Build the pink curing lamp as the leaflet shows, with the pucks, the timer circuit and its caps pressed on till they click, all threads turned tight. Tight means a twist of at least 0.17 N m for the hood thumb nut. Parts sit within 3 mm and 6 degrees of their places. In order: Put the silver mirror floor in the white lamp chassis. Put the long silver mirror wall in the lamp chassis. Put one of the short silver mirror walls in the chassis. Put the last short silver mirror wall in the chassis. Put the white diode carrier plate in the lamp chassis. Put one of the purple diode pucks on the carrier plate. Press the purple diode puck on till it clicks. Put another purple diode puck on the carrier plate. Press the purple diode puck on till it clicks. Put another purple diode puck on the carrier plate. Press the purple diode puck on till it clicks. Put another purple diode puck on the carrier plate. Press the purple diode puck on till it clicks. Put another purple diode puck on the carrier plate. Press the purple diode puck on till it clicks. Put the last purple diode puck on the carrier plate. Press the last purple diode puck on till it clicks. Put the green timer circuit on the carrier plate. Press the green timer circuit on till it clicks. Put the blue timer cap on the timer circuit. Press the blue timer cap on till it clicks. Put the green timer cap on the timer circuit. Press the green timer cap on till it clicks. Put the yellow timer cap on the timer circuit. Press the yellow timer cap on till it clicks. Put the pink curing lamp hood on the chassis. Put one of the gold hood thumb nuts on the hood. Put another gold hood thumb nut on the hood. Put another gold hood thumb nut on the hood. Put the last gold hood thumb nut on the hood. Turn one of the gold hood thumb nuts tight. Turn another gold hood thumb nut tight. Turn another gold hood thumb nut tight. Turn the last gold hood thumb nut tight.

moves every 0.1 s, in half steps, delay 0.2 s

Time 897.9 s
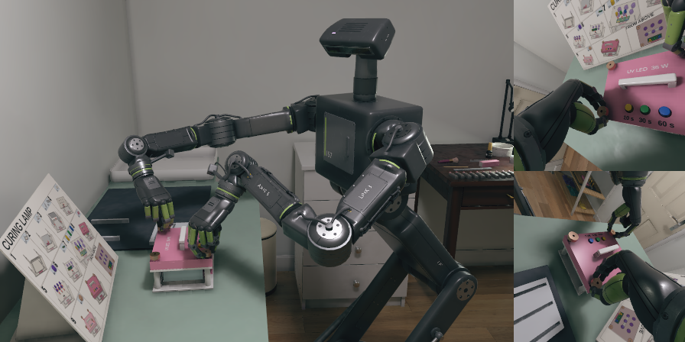C518 R433637557502600501564500423016t517530624i523561625m506561625r490540561l479540555e471587620 L467636519500600500578500563017t515470624i524438625m506439625r491460561l479461556e537612481

R502498500500538500500t501528489i499489496m499486494r500501497l500501498 L502496500500536500500t502482494i498508497m500508496r500500497l500500498
R502496500500556500500l500501498 L502498500500554500500t501482494m500508496l500499498
R502496500500566500500i498490497e500502572 L502498500500566500500r499499498l500499498
R500496500498568502500r499501499l500501499 L502496500502568500500m500508497
R500496500498562502500 L502496500502562500500t501481493i499510497m500509496l500499499
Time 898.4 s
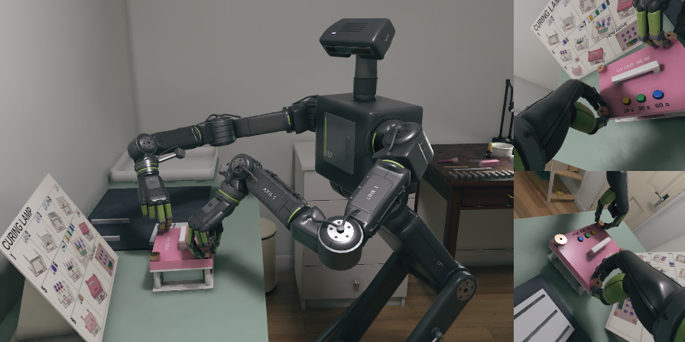C518 R434637557502600502529501404015t516531624i524560624m506561625r491541557l479541552e470589635 L467636519500600500596500528016t516470624i523438625m506439625r490460558l479460553e543611473

R502496500498548500500t501525490i498491496r499501499l500501499 L502496498500548502500t501480493r500499499l500499499
R502496500500532500500t500524492i498491497r500502499 L502496498500532502500t501477492i498512496m500511495
R502496500500516500500t501523492i499492497m500486494 Lr500499499
Rt501523492 Lt500476491i498513496r500498499
Rt501522492m499487494 Lt500475490i498513495m499512494
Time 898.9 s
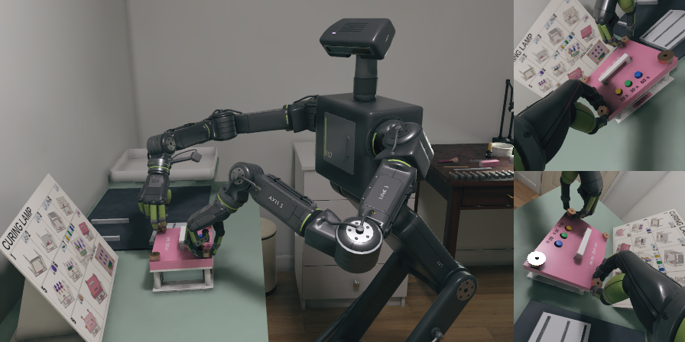C518 R434637556501600501491501400015t516531624i523560624m506562626r490543556l478542551e471588645 L467636519499600501599501490016t517469624i524438625m506439625r490459557l478459551e549609468

Rt500521493i499493498 L502496500500500500500
R502496502500506500500t500519494i499494498m499488495 L502496500500508500500
R500496502500520500500e499486506 L502496500500522500500e503488492
R500496502502532500500 L502496500500532500500
R502496502500538500500 L502496500500536500500
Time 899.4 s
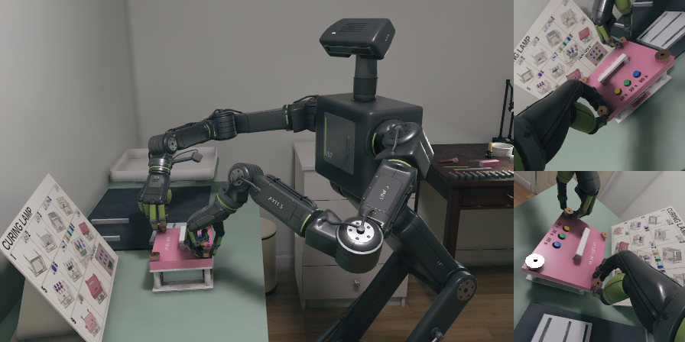C518 R434637556501600501484501401015t515530624i524560625m506562626r490543556l478542551e471587646 L467636519499600501598501482015t516469624i524438625m506439625r490457556l478459551e549608468

R500496502500530500500 L502496502500530500500
R500496502500516500500 L502496502500516500500t499476491m500512495
hold
Rt501519494
hold
